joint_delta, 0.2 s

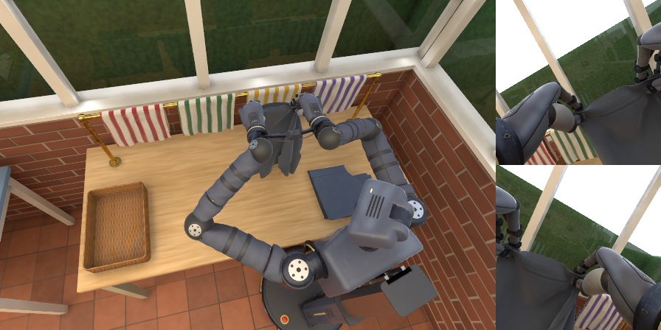R joints 99 13 -57 108 21 -114 73, 555 -26 507, 68 1 -73, 71 -25 66, 0, tips 15 37 125, 22 51 126, 9 53 128, -13 47 122, -28 49 109. L joints 98 44 -56 112 50 -71 59, 587 113 507, 61 -31 -73, -75 9 -66, 0, tips 15 -38 124, 21 -50 125, 9 -53 127, -13 -47 122, -28 -49 109. Torso joints 659. Base. Camera 15 445 1273, 43 -24 -87, -43 -90 3

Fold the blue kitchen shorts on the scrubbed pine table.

R501500500501500499500500t504537481i496476488m495486492r500501500l500501500 L500500500501500500500500t505467482i497522489m496514492l500500500 B500500500
